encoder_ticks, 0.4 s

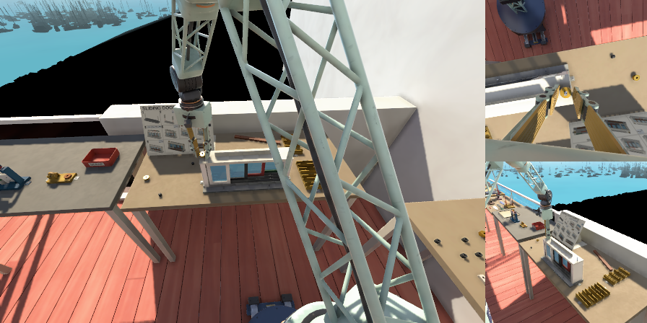R joints -27 37 100 0 43 -135, 728 352 216, 0 -1 -100, 30 95 0, 38. Torso joints 149. Base. Camera 62 205 782, 72 -5 -69, -7 -100 0
1742,2470,3184,2043,2538,509,38,149,0,0,2048

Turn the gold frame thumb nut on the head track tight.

1743,2469,3186,2044,2535,142,38,149,0,0,2048
